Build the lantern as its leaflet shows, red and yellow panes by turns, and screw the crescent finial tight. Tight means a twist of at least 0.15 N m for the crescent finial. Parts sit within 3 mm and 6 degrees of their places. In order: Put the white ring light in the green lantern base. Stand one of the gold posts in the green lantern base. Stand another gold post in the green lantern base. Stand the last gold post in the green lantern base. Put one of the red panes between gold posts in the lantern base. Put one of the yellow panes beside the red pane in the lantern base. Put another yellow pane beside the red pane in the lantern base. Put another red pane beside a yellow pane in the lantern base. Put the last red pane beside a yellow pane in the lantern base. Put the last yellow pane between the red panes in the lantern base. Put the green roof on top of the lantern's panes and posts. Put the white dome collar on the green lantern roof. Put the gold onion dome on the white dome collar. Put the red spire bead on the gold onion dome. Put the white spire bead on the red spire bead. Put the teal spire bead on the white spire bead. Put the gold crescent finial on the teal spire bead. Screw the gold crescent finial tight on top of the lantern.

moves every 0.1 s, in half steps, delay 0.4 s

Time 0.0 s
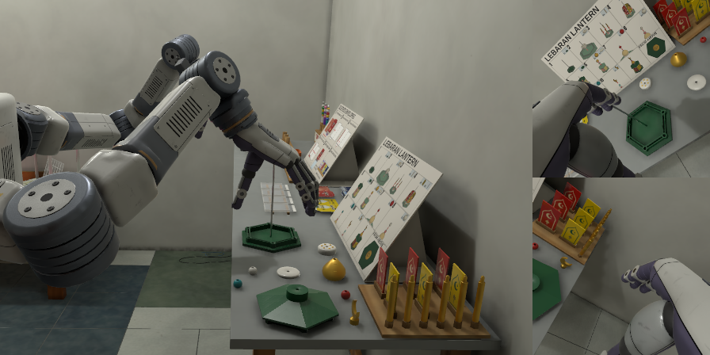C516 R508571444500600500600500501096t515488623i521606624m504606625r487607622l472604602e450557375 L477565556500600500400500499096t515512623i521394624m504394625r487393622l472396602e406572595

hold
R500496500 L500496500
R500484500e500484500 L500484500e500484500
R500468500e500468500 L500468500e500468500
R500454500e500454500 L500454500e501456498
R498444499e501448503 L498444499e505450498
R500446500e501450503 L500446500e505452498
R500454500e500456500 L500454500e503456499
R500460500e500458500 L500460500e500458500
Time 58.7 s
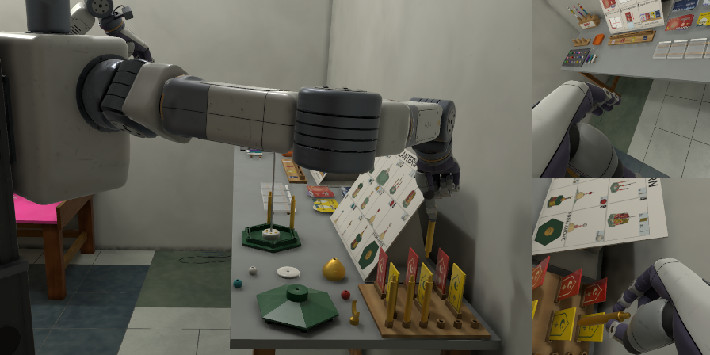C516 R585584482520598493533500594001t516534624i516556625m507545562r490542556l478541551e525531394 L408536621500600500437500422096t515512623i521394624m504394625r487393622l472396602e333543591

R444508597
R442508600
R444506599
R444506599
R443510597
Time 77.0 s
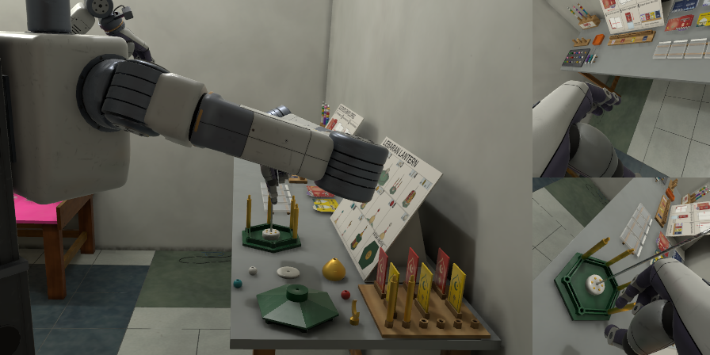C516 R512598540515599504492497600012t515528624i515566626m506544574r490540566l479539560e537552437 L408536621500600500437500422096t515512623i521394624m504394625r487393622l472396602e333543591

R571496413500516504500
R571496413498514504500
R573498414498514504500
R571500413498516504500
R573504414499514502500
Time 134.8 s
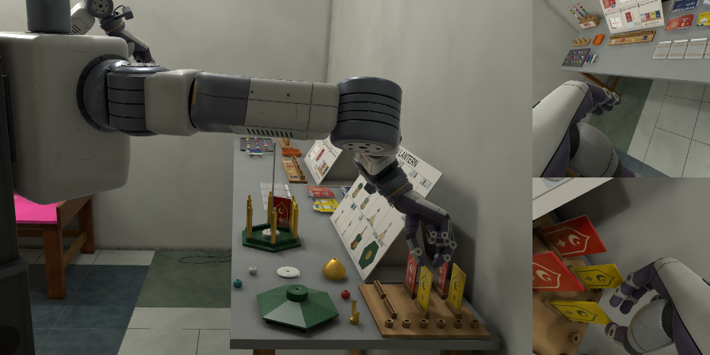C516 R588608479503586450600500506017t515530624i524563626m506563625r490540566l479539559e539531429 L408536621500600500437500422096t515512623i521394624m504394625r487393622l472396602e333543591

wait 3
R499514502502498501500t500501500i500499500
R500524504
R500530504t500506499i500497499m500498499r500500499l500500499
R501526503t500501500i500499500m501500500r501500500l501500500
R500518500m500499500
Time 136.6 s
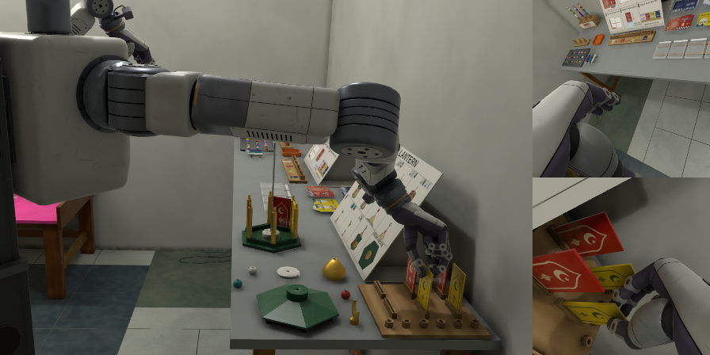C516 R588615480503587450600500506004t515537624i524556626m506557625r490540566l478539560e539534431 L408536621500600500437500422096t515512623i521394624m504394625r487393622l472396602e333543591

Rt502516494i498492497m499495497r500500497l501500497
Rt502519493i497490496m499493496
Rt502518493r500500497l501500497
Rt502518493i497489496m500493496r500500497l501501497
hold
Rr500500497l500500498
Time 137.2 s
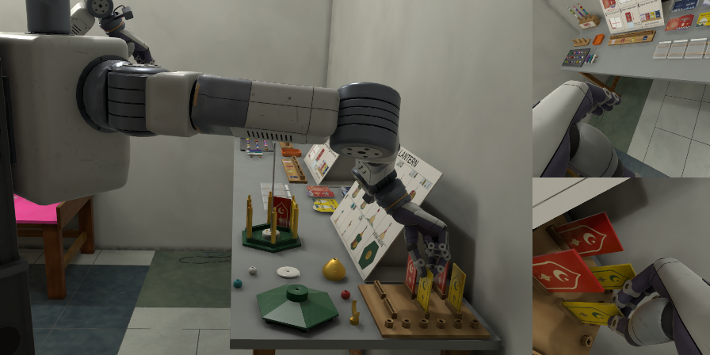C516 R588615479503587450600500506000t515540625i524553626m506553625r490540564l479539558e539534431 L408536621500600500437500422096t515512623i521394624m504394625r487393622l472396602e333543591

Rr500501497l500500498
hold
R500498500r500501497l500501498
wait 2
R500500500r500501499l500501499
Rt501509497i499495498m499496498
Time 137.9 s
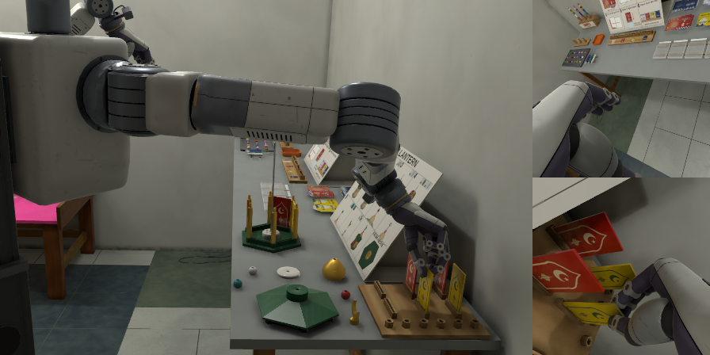C516 R588615480503587450600500506000t515540624i524553626m507553625r490540559l479540553e539534431 L408536621500600500437500422096t515512623i521394624m504394625r487393622l472396602e333543591

Rt499500500i500499500m500499500r500500501l500500501
Rt500498500i500502500m500502500r500499501l500499501
Rt500496500i500504500m500504500
Rt500491500i500510500m500510500r500500502l500500501
Rt500491499i501514499m500508500r500498503l501499504
Rt500495499i500509499r500500506l501499503
Rt500499499i500503498m500501500l500500502
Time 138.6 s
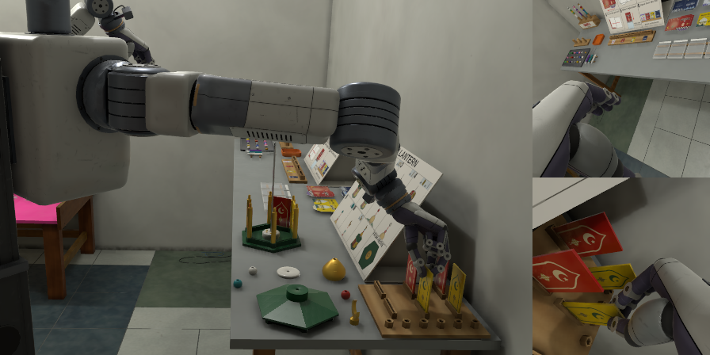C516 R588614480503587450600500506001t515538625i524554627m507554625r490541558l478541552e539534431 L408536621500600500437500422096t515512623i521394624m504394625r487393622l472396602e333543591

Rt500501500r500500503l500500502
Rr500500502
Ri500499500r500500502
Rt500501500l500500502
hold
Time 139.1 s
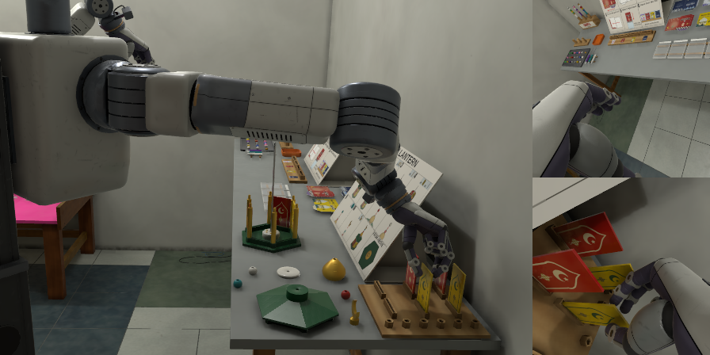C516 R588614480503587450600500506019t515530624i524564626m507563625r490540563l479540556e539534431 L408536621500600500437500422096t515512623i521394624m504394625r487393622l472396602e333543591

hold
R500480500498500499500l501500501
R500460500494500499500
R501458503483500498500
R499472502473500499500
R500486504473500499500
R501498503480500499500
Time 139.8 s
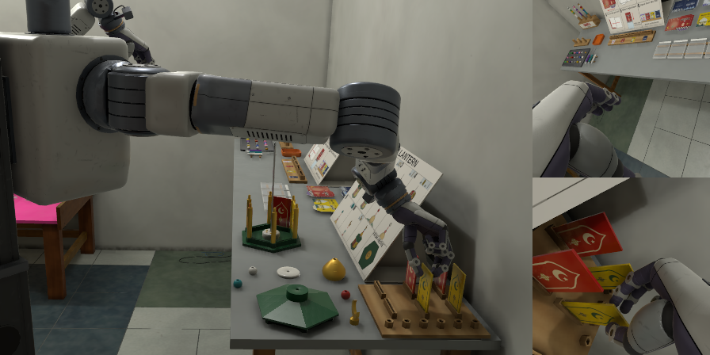C516 R588613479503586450600500506017t515531624i524562625m507563625r490540566l478539559e539533430 L408536621500600500437500422096t515512623i521394624m504394625r487393622l472396602e333543591

R500510500488500498500e503500529
R498516499493500501500
R500512500497500501500
hold
hold
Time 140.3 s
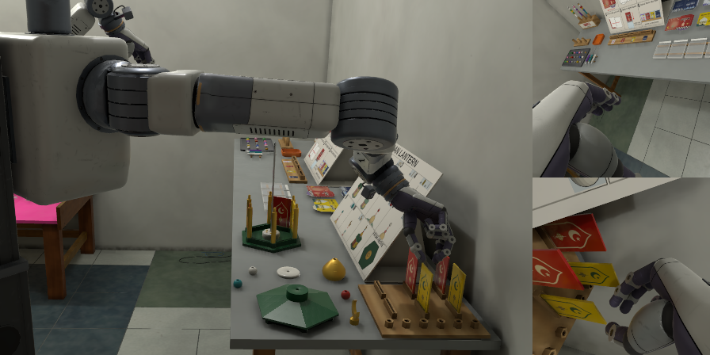C516 R588606480504577437600500506017t515531624i524562625m507563625r490540566l479539559e540532437 L408536621500600500437500422096t515512623i521394624m504394625r487393622l472396602e333543591

hold
R500512500t500503500m500499500
R501524503500498500500t501507498i499498499m500497499r500501498l500500498
R501532503t500502500i499500500m500499500r499500500l500499500
R499528502t501505499i499497500m500497499r500500499l500500499
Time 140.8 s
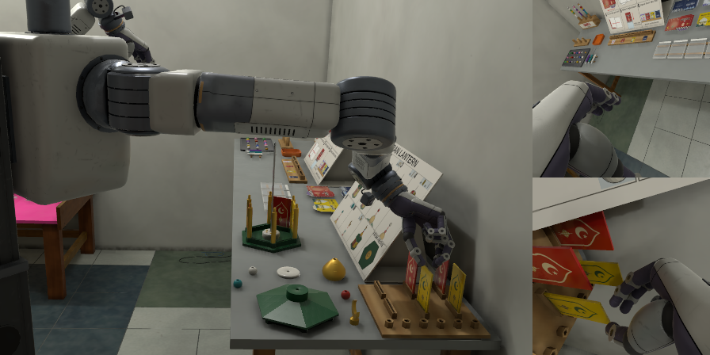C516 R588609479504574433600500506017t515531624i524562625m507563625r490540566l479539559e540532439 L408536621500600500437500422096t515512623i521394624m504394625r487393622l472396602e333543591

R499518502t500498501i500502501m500500501r500500501l500500501
R500506500t500503499i500499499m500498499r500500499l500500499
Rt499496501i501500500m500501501r500500501l500500501
Rt499502501i501497501m500496501
Rm500497501
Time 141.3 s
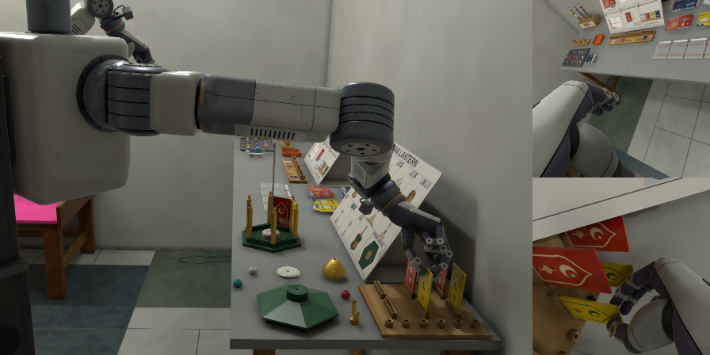C516 R588615480504574433600500507009t516536623i523561625m507560624r490540565l479539558e540535441 L408536621500600500437500422096t515512623i521394624m504394625r487393622l472396602e333543591

Rt500504500i500496500m500495500
Rt500505500i500493500m500494500
Rt500505500m500494500
Ri500494500
Rt501504498i499498498m499497498
Rt502511495i498496497m499495496r500500498l500500498
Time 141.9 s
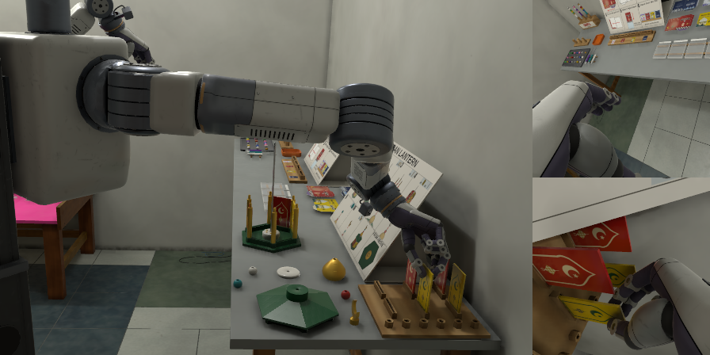C516 R588615480505574433600500507005t515537624i524559626m507557626r490540566l479539559e540535441 L408536621500600500437500422096t515512623i521394624m504394625r487393622l472396602e333543591

Rt502518492i498494496m499493495r500500497l501500497
Rm499492496
Rt502516494i499493498r500500497l501501497
Rr500500497
Rl500500498
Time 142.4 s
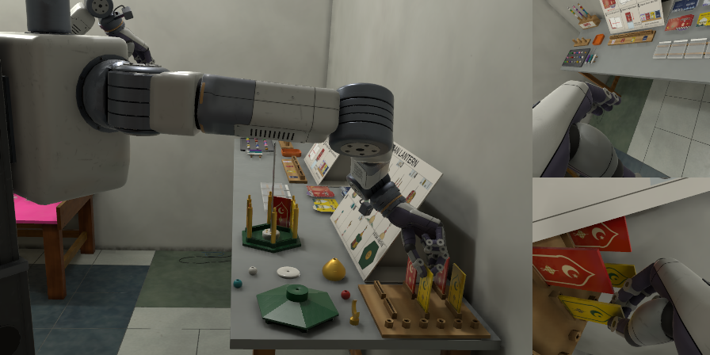C516 R588615480505574433600500507000t515538625i524553626m506553626r490540566l479539559e540535441 L408536621500600500437500422096t515512623i521394624m504394625r487393622l472396602e333543591

Rr500500497l500500498
hold
Rr500501497l500501498
Rt501508497i499497499m500496498r500500499l500500499
Rt500501500i500499500m500499500r500500501l500500501
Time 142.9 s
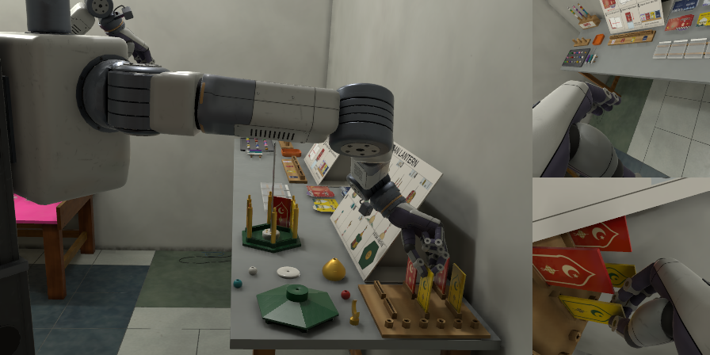C516 R588615480505574433600500507000t515540624i524553625m505553625r490540560l479540554e540535441 L408536621500600500437500422096t515512623i521394624m504394625r487393622l472396602e333543591

Rt500498500i500502500m500502500
Rt500496500i500504500m500504500
Rt500492500i500509500m500510500r500500502l500500502
Rt500492500i500508500m500508500r500501503l500499504
Rt500496500r500500504
Rm501501500r500500504l501499503
Rr499500502l500500502
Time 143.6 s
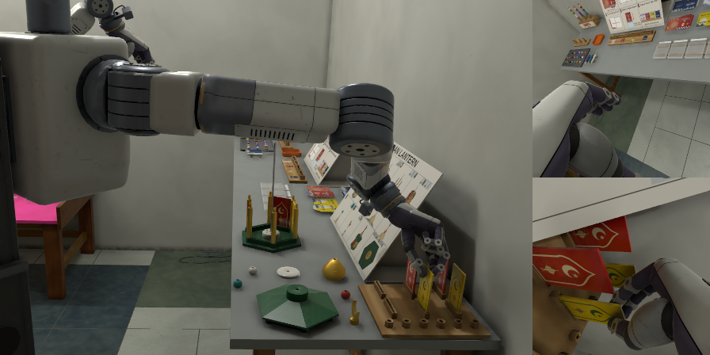C516 R588615480505574433600500507004t515537624i524556625m505556625r491540560l479540554e540535441 L408536621500600500437500422096t515512623i521394624m504394625r487393622l472396602e333543591

Rr499500502
Rl500500501
hold
hold
R500480500501500498500
R500460500505500498500
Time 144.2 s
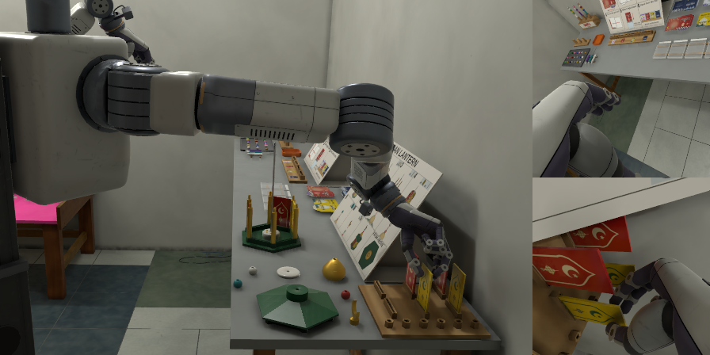C516 R588615480505574433600500507016t515531624i524563625m506563626r490540565l478539559e540535441 L408536621500600500437500422096t515512623i521394624m504394625r487393622l472396602e333543591

R500456496518500501500
R499468493530500503500
R500478491537500504500
R499484493537502504500
R500494496528502503500
R499502497520500501500
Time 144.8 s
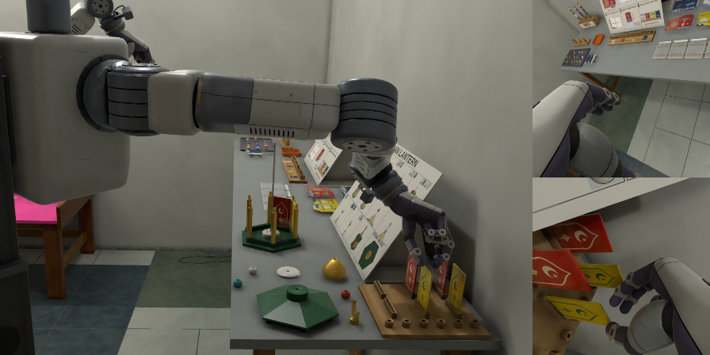C516 R588608480505579440600499507016t515531624i524563625m506563626r490540566l478539559e540533436 L408536621500600500437500422096t515512623i521394624m504394625r487393622l472396602e333543591

R499512497511500501500
R499516497506500501500
R501512498
hold
hold
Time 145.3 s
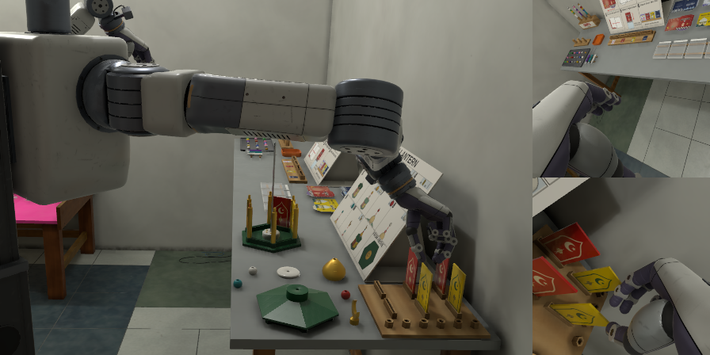C516 R588607479503592461600500507016t515531624i524563625m506563626r490540566l478539559e538531422 L408536621500600500437500422096t515512623i521394624m504394625r487393622l472396602e333543591

hold
R501512503i500499500e502498508
R502524505m500499500e504498514
R502530505500502500500t501504499i499498499m500497499l500500499
R501526503t501500500i499500500m500499500l501500500
R500516500t501504499i500498499m500498499
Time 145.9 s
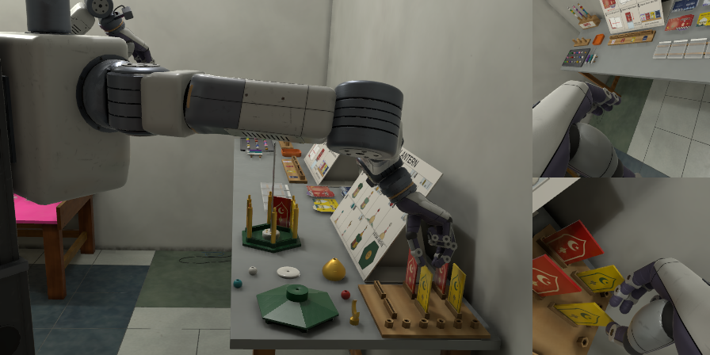C516 R588609479502593462600500507016t515531624i524563625m506563626r490540566l478539559e538532421 L408536621500600500437500422096t515512623i521394624m504394625r487393622l472396602e333543591

Rt501506498i500497499m500497498r500500497l501501498
Rt500507498i500496499l501500497
Rt499500501i500498501m500497501r500500501l500500501
Rt499498502
Rt499498502i500498501m500498501
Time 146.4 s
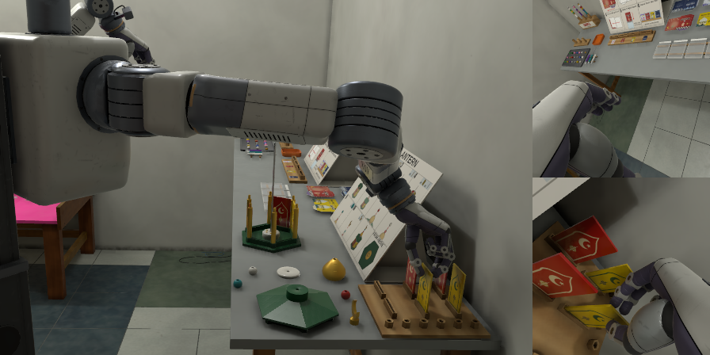C516 R588614479502593462600500506012t516534623i524561625m506560625r490540566l479539559e538533424 L408536621500600500437500422096t515512623i521394624m504394625r487393622l472396602e333543591

Rt500502501i500496500m500495500
Rt500504500i500495500m500495500
Rt500505500i500495500m500495500
Rt500501500m500499500
Rt501507498i499498499m499497498r500500499l500500499
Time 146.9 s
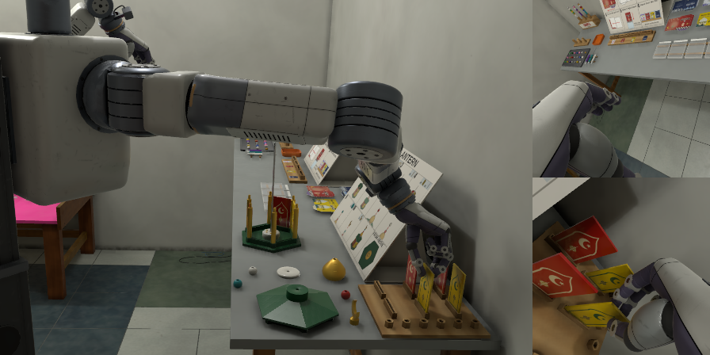C516 R588614479502593462600500506006t515536624i524557625m506556625r490540566l479539560e538533424 L408536621500600500437500422096t515512623i521394624m504394625r487393622l472396602e333543591

Rt502514495i499496498m499495497r500500497l500500497
Rt502518493i498494497m499492496l501500497
Rr500500497
Ri498492497m499491496r500500497l501501497
Rt501508498i500496499m500495498r500500499l500500499
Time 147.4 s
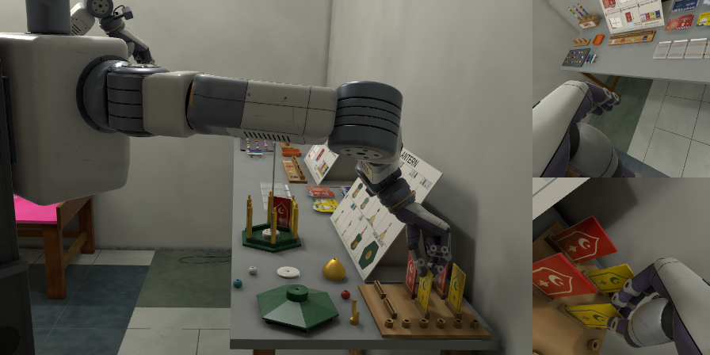C516 R588614479502593462600500506000t515538625i523553625m506553625r490540566l478539559e538533424 L408536621500600500437500422096t515512623i521394624m504394625r487393622l472396602e333543591

Rt500499500i501500500m501500500r500500501l500500501
Rt500498500i500502500m500502500
Rt500496500i500505500m500505500
R500502500t500493500i501511501m500510500r500500501l500500501
Ri500508500r500500502l500500502
Rm500505500
Rr500500502
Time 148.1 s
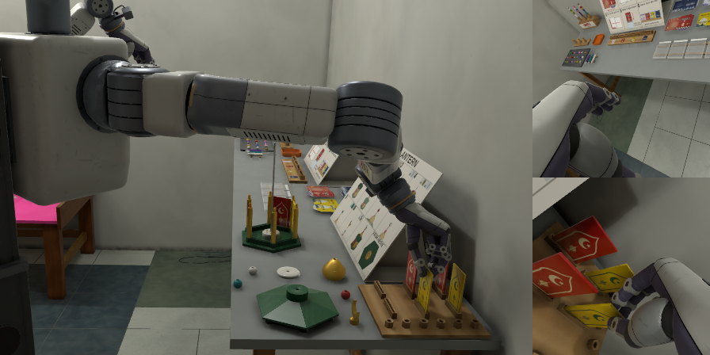C516 R588614479502593462600500506001t515538625i524554625m506554626r490540563l479539557e538533424 L408536621500600500437500422096t515512623i521394624m504394625r487393622l472396602e333543591

hold
hold
hold
hold
hold
hold
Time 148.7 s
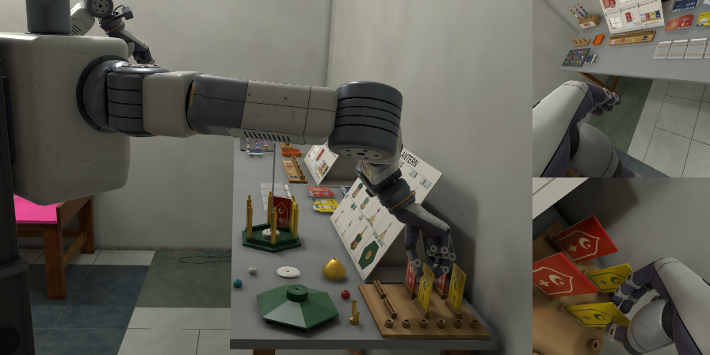C516 R588615479502593462600500506017t515531625i523563625m506563625r490540566l478539559e538533424 L408536621500600500437500422096t515512623i521394624m504394625r487393622l472396602e333543591

R500500500494500499500t500504499i500499500m500498499
R502500501485500499500t501508498i500497499m500496499r500501498l501500498
R503502504480500499500t500503500i500499500m500499500r500501500l501500500
R503502504480500499500t500505499i500498499m500498499r500500499l500500499
Rt499496501i500500501m500501501r500500501l500500502
hold
Rt500496501m500501501r500500501
Rt500504501i500494500m500495500
Rt500505500
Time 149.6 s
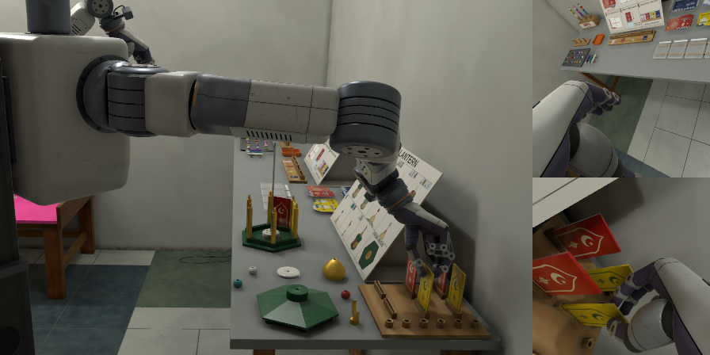C516 R588615480503589454600500506010t515536624i523561625m506561625r490541565l479539558e539533430 L408536621500600500437500422096t515512623i521394624m504394625r487393622l472396602e333543591

Rt500506500i500493500m500494500
Rt500506500i500494500m500495500
Rt500505500i500495500m500495500
Rt500503499i500497499m500498499
Rt501509496i499495497m500496497r500500498l500500498
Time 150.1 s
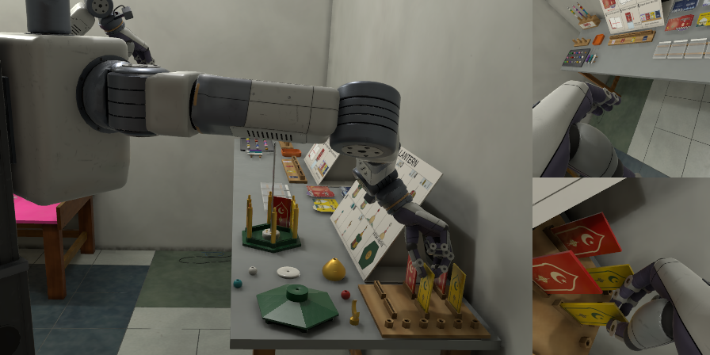C516 R588615479503587451600500506009t515535625i524558626m506559626r490540566l479539560e540533431 L408536621500600500437500422096t515512623i521394624m504394625r487393622l472396602e333543591

Rt502516493i498492496m499494496r500500497
Rt503520492i498494497m499494497l501500497
Rt503521492i498493496m499494497r500500497
Rm500494498r500500497l501501497
Rt503520493
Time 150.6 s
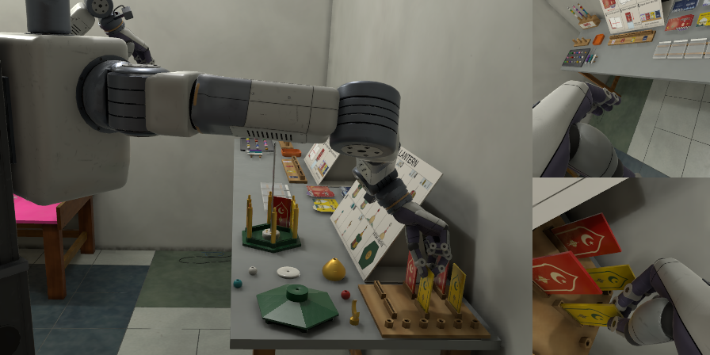C516 R588614479503587451600500506000t515538625i524551626m506553625r490540566l479539560e540533431 L408536621500600500437500422096t515512623i521394624m504394625r487393622l472396602e333543591

Rr500500497l500500498
R500496500i498493497l500500498
R500482500r500501497l500500498
R499466502500498500500
R488460509500492500500i498493497r500501498l500501498
R473462520500484500500
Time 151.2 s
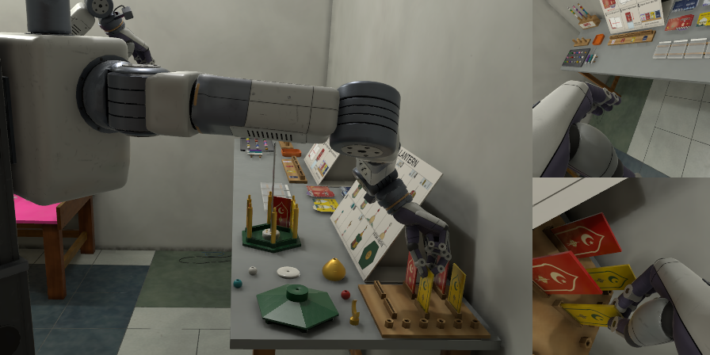C516 R588614479503587451600500506000t515538625i524551626m506552625r490540560l479540555e540533431 L408536621500600500437500422096t515512623i521394624m504394625r487393622l472396602e333543591

R456458535500474500500
R444454545500466500500i499494497r499501499l500501499
R436450552500462500500e498480492
R436452552497460501500e498478495
R437456559499460502500e501480507
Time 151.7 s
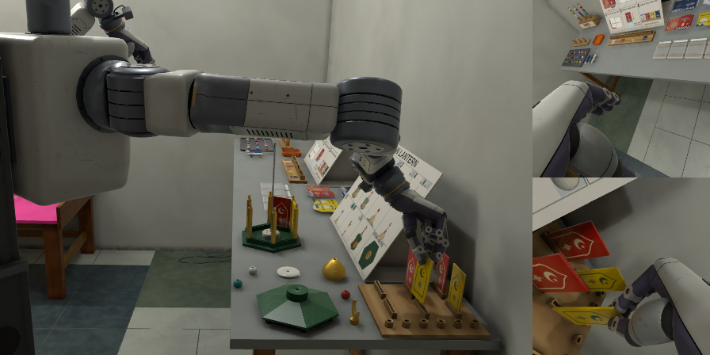C516 R586607481506587451599500511000t514538625i523550625m506552625r490541557l478541552e539531428 L408536621500600500437500422096t515512623i521394624m504394625r487393622l472396602e333543591

R439462567500460500500e502486517
R440468577500460500500e505488530
R443476581499462502500e506488540
R446478587499462502500e507486547
R447480590500460500500e505484550
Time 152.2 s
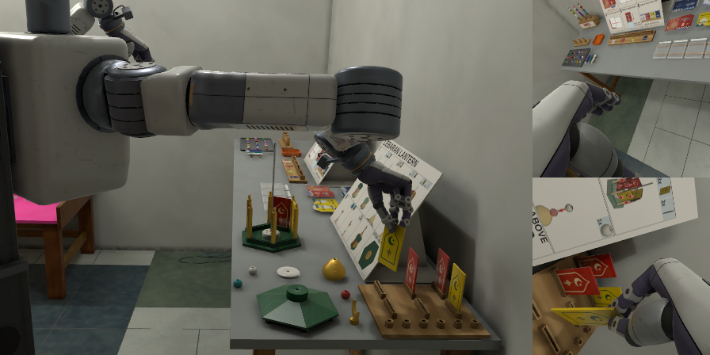C516 R571595494522587455590500543000t514538625i524549625m506552625r490542556l478542551e539527426 L408536621500600500437500422096t515512623i521394624m504394625r487393622l472396602e333543591

R446484589500460500500e503488554
R447482590502460501500e500490555
R447482590502460501500e499488552
R448482588502460501500e497488553
R448482588500460500500e495488556
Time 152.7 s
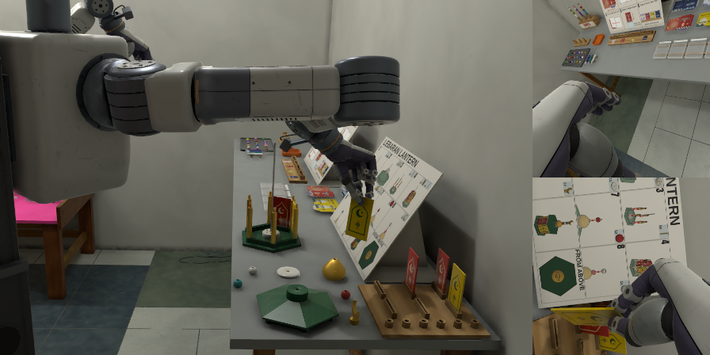C516 R557588516536586465570500572000t514538625i524549625m506552625r490542556l478542551e540523437 L408536621500600500437500422096t515512623i521394624m504394625r487393622l472396602e333543590

R447482590500460500500t504521492i498495498r500501500e493486555
R447480590500460500500
R447480590502460501500
R447480590502460501500
R449484586502462501500
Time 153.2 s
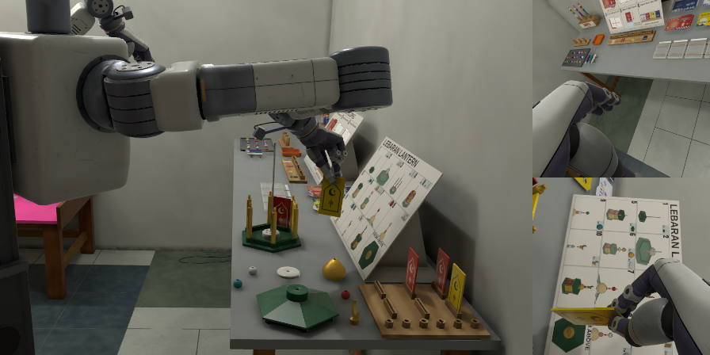C516 R545584537545587478544500590000t514538625i524549625m506552625r490542556l478542551e539520451 L408536621500600500437500422096t515512623i521394624m504394625r487393622l472396602e333543591

R449482586500460500500e482490559
R449482586500460500500e479484557
R447484585502460501500
R445494582502460501500
R440508570500460500500
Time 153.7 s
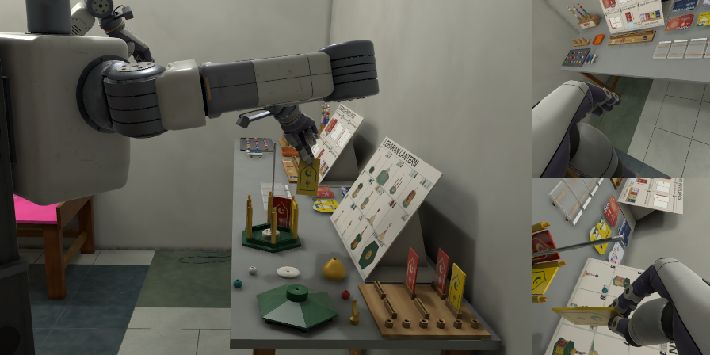C516 R532580561550587495510500599000t514538625i523550625m506552625r490543556l478542551e536518466 L408536621500600500437500422096t515512623i521394624m504394625r487393622l472396602e333543591

R433524557500460500500
R425544542502460501500e484522539
R424558527502462501500t505521492i499495498
R436568509502470501500
R454572493500478500500
